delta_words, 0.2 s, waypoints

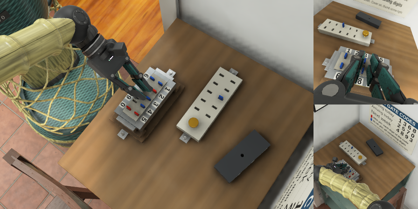R -131 771 339, 59 67 -45, -61 0 -79, 16. Camera 858, -11 93 36, 99 11 0

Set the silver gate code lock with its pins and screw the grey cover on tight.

R right 0 close 2
